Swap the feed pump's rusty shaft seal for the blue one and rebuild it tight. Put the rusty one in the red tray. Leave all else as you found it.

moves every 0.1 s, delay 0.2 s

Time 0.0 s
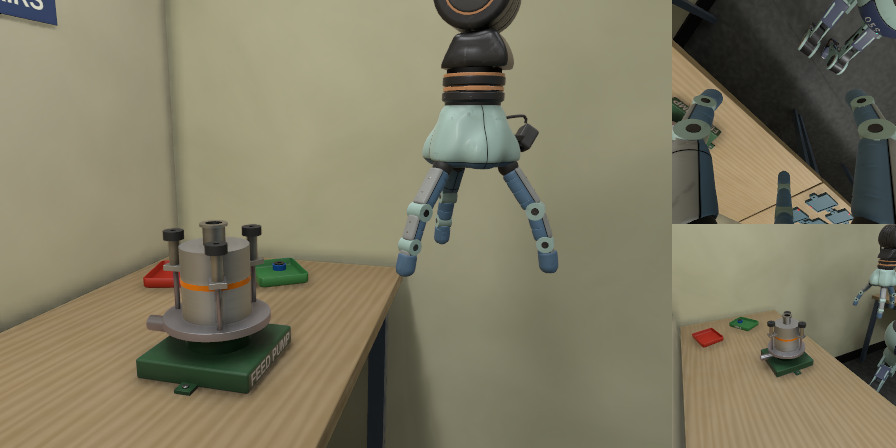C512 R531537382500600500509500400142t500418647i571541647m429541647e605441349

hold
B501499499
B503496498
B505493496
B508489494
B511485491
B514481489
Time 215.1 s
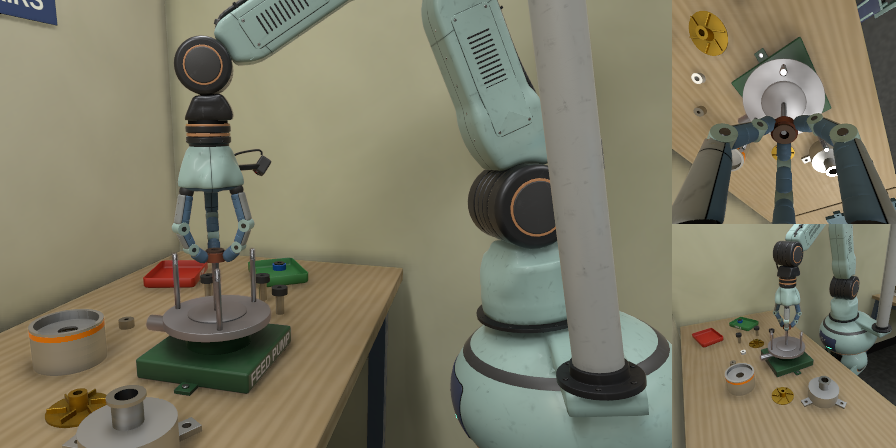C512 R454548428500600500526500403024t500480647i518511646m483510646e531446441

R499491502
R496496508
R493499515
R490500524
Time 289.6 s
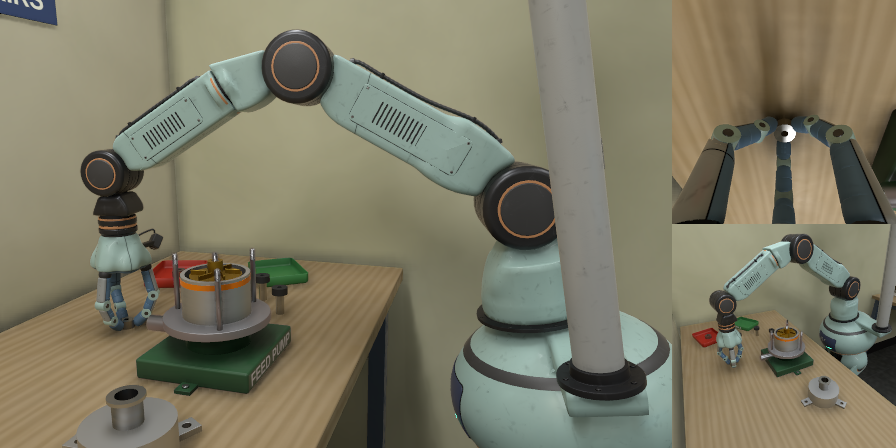C512 R408588458500600500565500424019t500483647i515509647m484509646e485486450

R500496500
R500490500i487492493
R501479499500499500500
R503469497500497500500
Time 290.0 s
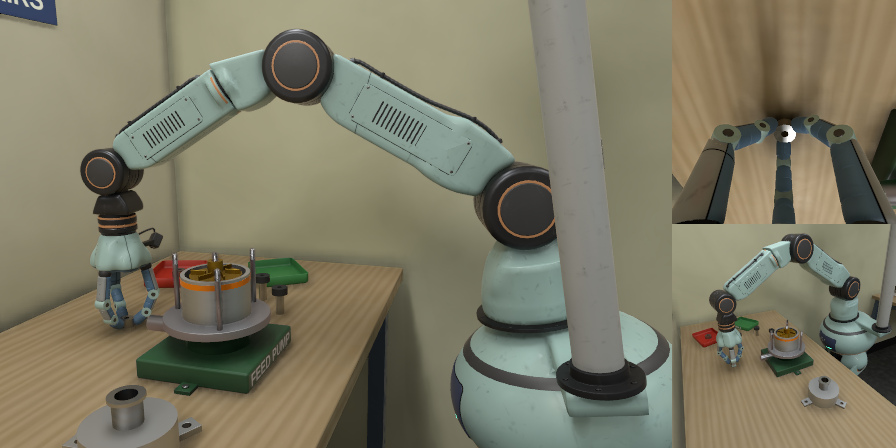C512 R408587458500600500565500424019t500483646i515509646m484509646e485486450

R510463493500493500500
R518461489500488500500
R525460484500484500500t500513493i485491491m516492491
R529461481500482499500t500514493i483490490m518491490
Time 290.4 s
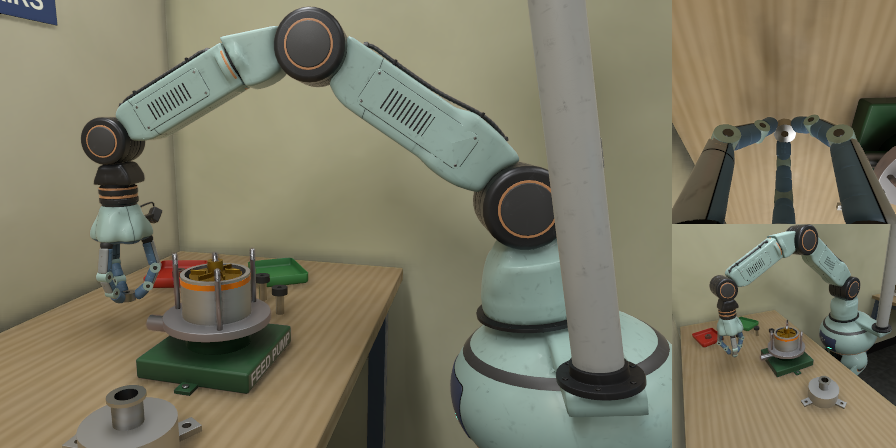C512 R411573456500600500571500430019t500483646i515509646m484509646e490478449

R530461480500481499500t500516492i481488488m520490489
R530462480500481499500
R531464480500481499500m519489489
R531469480500481499500
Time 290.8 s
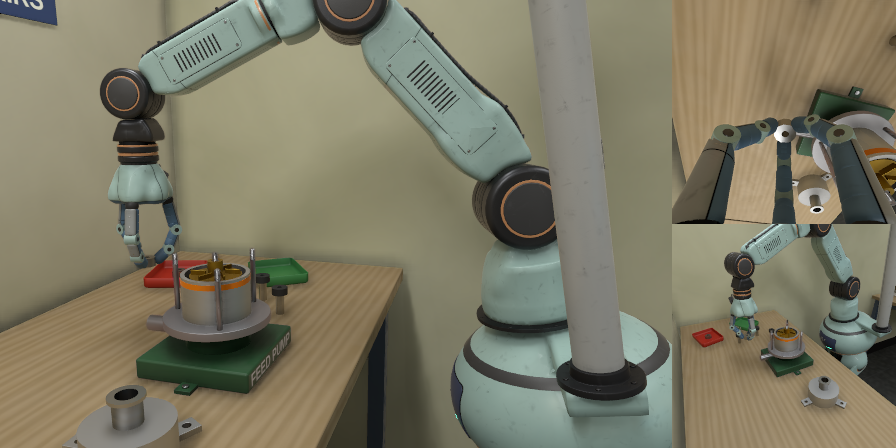C512 R423556448499600500588501452018t500484646i516509646m485509646e503463445

R531479480499481499500
R531488480499481499500
R530495480500483500500
R530499479500486500500
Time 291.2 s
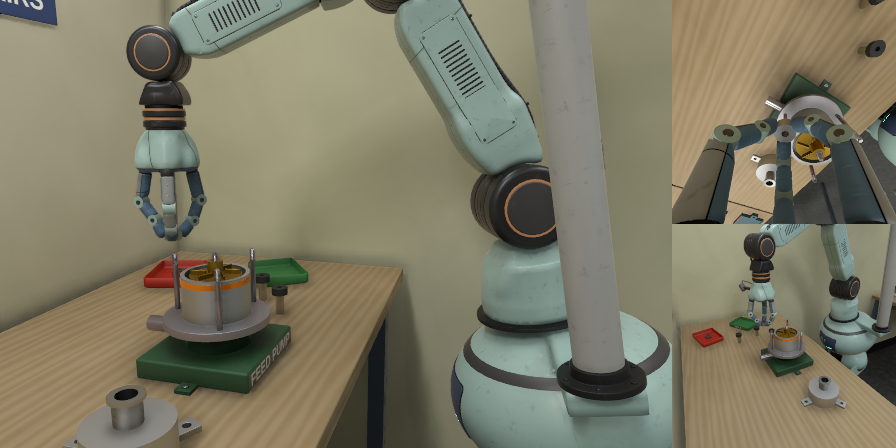C512 R437544439500600500598500479018t500484646i516509646m485509646e518453442

R529500481500490499500t500513493i482490489m517491490
R525500484500493499500t500515492i480489488m519490489
R518500488499496499500t500513494i483490490m516491491
R511501493499498500500t500511495i485491492m514493493
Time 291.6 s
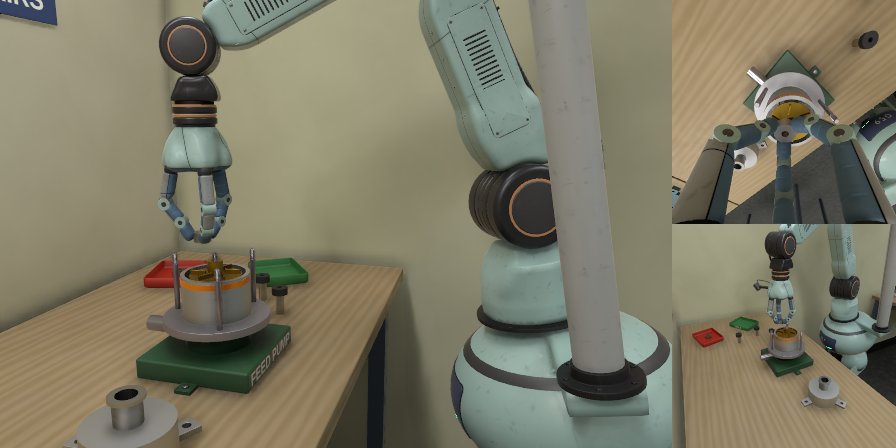C512 R450543431499600501600501498018t500484646i516509646m485509646e529447441

R504503497t500510495i486491492
R501504499
R500503500500500499500i486492492
hold
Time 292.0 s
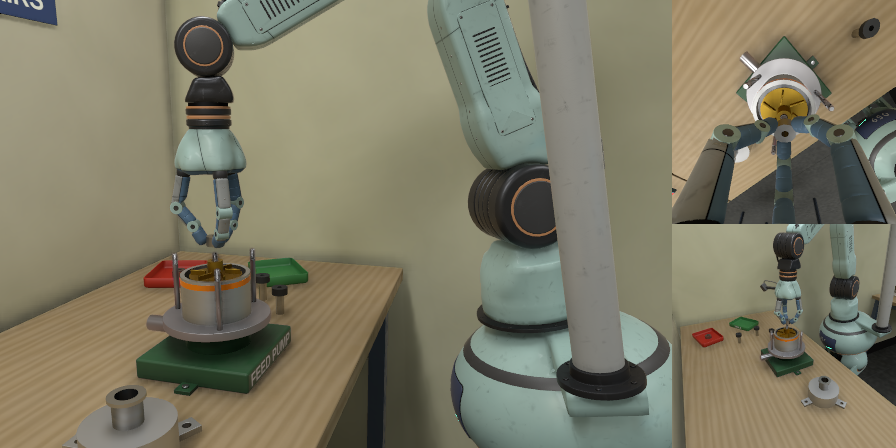C512 R454544428499600500600501501019t500484646i516509646m485509646e533445441

hold
R499501500
R499502500
R499504500
R499505501
